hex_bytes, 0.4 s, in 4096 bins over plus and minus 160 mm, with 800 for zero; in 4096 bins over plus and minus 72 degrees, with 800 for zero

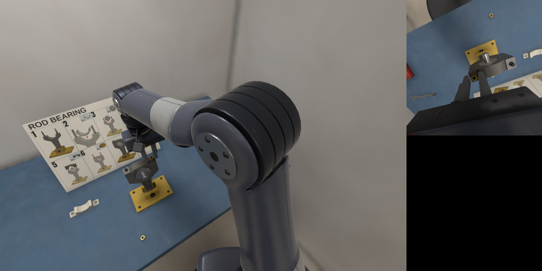R -176 476 373, 1 100 -1, -88 0 -47, 21. Base. Head 2 45. Camera 692, 0 71 70, 100 0 0

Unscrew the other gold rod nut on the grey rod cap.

8038038068097FDC7ECF0800800800800800
